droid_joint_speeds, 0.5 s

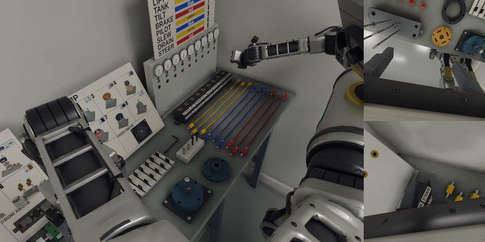R joints 62 71 -81 88 23 -57 -72, 545 -545 126, 59 -55 -58, -79 -56 -27, 22. L joints -16 118 21 100 117 -89 19, 386 406 317, 0 0 -100, 0 -100 0, 110. Torso joints 436. Base. Camera 117 502 735, 45 -60 -67, -82 -57 -4

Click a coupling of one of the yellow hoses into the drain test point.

[0.16, -0.71, -0.03, -1.14, 0.59, -0.69, -0.10, 0.80, 0.01, 0.00, 0.00, 0.00, 0.00, -0.01, 0.00, 0.00, -0.003, 0.000, 0.000, 0.000]
